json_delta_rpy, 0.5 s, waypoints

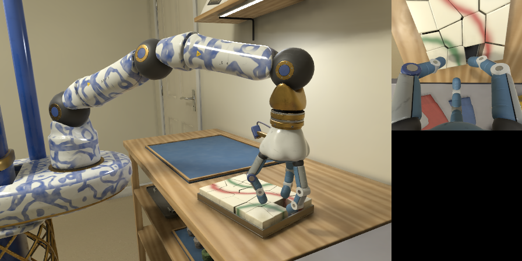R 421 -500 64, -1 8 -100, 86 -51 -5, 47, tips 0 -32 147, 28 16 147, -28 15 147. Base. Camera 64 -899 310, 40 89 -19, 91 -42 -4

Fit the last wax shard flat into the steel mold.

{"arm": {"position": {"x": -0.1, "y": -1.1, "z": -1.6}, "rotation": {"roll": 0.1, "pitch": 0.0, "yaw": 0.0}, "thumb": {"thumb_x": 0.0, "thumb_y": -0.1, "thumb_z": 0.0}, "index": {"index_x": 0.1, "index_y": 0.1, "index_z": -0.1}, "middle": {"middle_x": -0.3, "middle_y": -0.3, "middle_z": -0.1}}, "base": {"forward": 0.5, "left": -18.8, "turn_left": 0.0}}
